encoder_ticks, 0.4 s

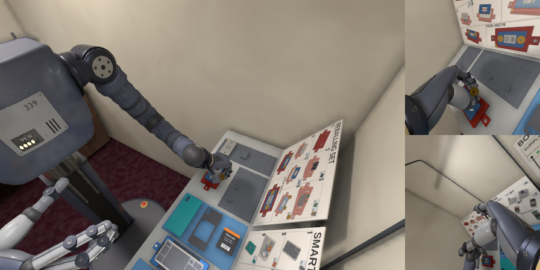R joints 20 41 -18 141 -126 43 -78, 431 -47 470, 3 100 0, 100 -3 -9, 96, tips 15 -12 123, 21 106 124, 4 106 125, -13 107 122, -28 104 102. L joints 4 22 -14 107 -14 -99 78, 458 344 64, 1 1 -100, -39 -92 -1, 17, tips 15 -29 124, 24 -60 125, 5 -62 125, -10 -42 56, -22 -42 51. Torso joints 807. Camera 669 -42 739, -43 57 -70, 82 56 -5
2280,2513,1844,3649,614,2539,1156,96,15,-12,123,21,106,124,4,106,125,-13,107,122,-28,104,102,2092,2304,1892,3265,1884,927,2941,17,15,-29,124,24,-60,125,5,-62,125,-10,-42,56,-22,-42,51,807

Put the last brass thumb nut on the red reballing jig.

2279,2513,1843,3649,613,2538,1155,96,15,-12,123,21,106,124,4,106,125,-13,107,122,-28,104,102,2042,2267,1899,3312,1825,849,3017,3,16,-45,119,23,-52,122,5,-54,122,-11,-44,55,-21,-41,51,807
